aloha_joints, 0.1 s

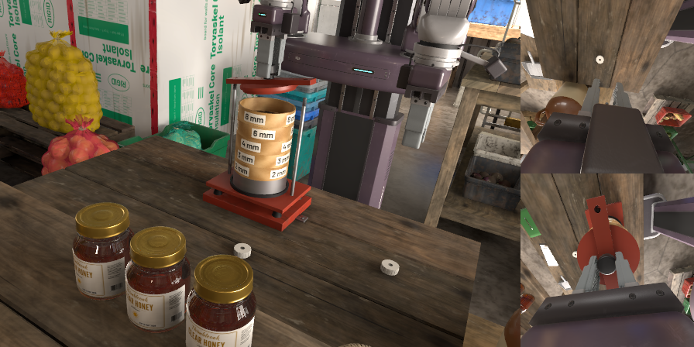R joints -24 1 31 112 -2 37 -63, 338 -69 1071, 0 -2 -100, -100 2 0, 31. L joints 10 0 49 98 0 33 -99, 375 245 1019, 0 0 -100, -100 -1 0, 28. Torso joints 792. Base. Camera 1095 343 1241, -80 -43 -42, -51 86 9
[0.175, -0.001, 0.862, 1.706, -0.001, 0.577, -1.734, 0.30, -0.422, 0.010, 0.534, 1.962, -0.033, 0.641, -1.105, 0.33, 0.792, 0.000, 0.000, 0.000]

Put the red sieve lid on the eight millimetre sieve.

[0.175, -0.001, 0.862, 1.706, -0.001, 0.577, -1.735, 0.30, -0.463, 0.033, 0.534, 1.944, -0.112, 0.662, -1.009, 0.00, 0.792, 0.000, 0.000, 0.000]
